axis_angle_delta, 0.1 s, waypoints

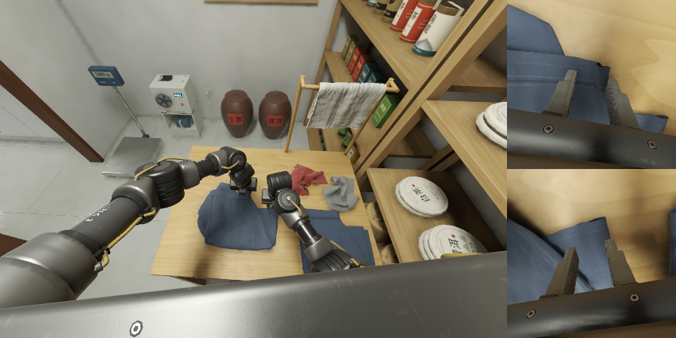R 453 -129 863, 0 0 -100, -16 -99 0, 34. L 547 -9 863, 20 -4 -98, -17 -99 0, 37. Base. Head -6 54. Camera 123 -7 1627, 58 -6 -81, -10 -100 0

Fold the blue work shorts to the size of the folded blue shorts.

right position: 0.0 -0.5 -2.0; rotation: -0.09 -0.85 -0.52 0.2
left position: 0.0 -0.5 -1.5; rotation: -0.07 -0.97 0.24 0.1; gripper: 3.4
base: 0.0 0.0 0.0
head: 0.0 -0.3
